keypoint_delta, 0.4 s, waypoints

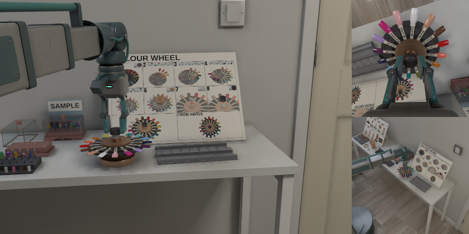R -161 229 793, 0 100 0, -99 0 13, 29. Base. Camera 323, 0 25 97, 100 1 0

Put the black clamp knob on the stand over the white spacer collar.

R499502500514500498484500502 B500500500
